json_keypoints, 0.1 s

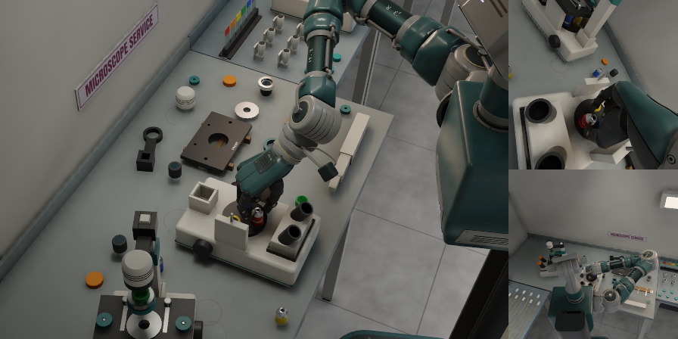R 411 -35 96, 0 1 -100, 89 46 1, 13, tips 11 27 124, 19 66 125, 6 45 69, -10 42 62, -22 40 56. Base. Camera 385 862 1186, 3 -68 -73, -99 -9 5
{"arm": {"points": [410.3, -36.7, 215.9, 395.8, -42.8, 95.8, 425.4, -27.6, 96.0], "thumb": [11.4, 27.1, 123.7], "index": [19.5, 66.1, 124.6], "middle": [6.5, 44.6, 69.4], "ring": [-9.8, 41.6, 62.0], "little": [-21.9, 40.4, 55.8]}, "base": [0.0, 0.0, 0.000]}

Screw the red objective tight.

{"arm": {"points": [410.8, -36.9, 216.1, 400.7, -40.7, 96.1, 421.4, -30.1, 96.2], "thumb": [0.3, 34.8, 123.7], "index": [29.8, 59.5, 124.1], "ring": [-9.8, 41.6, 61.7], "little": [-21.6, 40.4, 55.4]}, "base": [-0.1, -0.2, 0.000]}
